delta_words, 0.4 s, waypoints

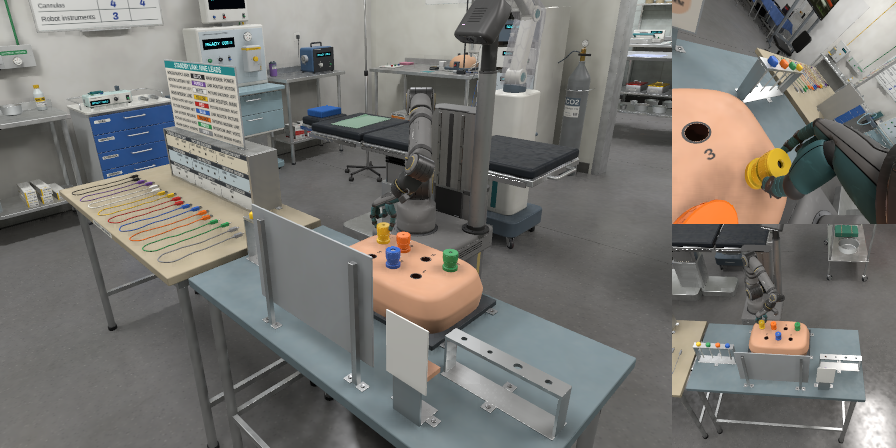R 113 591 1316, 0 100 0, -84 0 55, 21, tips 13 15 104, 13 60 105, 6 38 53. Base. Camera 757, -2 40 92, 100 4 0

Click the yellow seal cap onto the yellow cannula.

R right 1 down 12 close 15t501517496i502483496m500500500 B500500500
